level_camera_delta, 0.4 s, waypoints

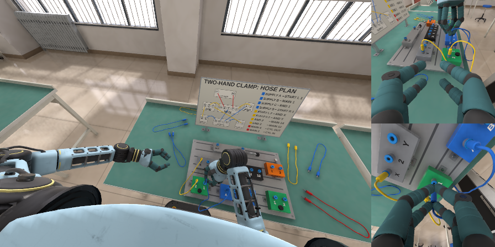R 121 645 144, -24 97 -9, 34 0 -94, 0, tips 19 -3 132, 19 8 134, -19 7 132, -19 -8 132. L -98 629 219, 91 42 -4, -5 0 -100, 22, tips 19 19 132, 19 -20 131, -19 -19 131, -19 19 131. Base. Camera 766, 0 81 59, 100 0 0

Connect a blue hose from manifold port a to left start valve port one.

R500524501499500502500t500508496i500484493m500489495r500512494 L500500500500500500499t500501499i500500500m500499500r500500500 B500500500
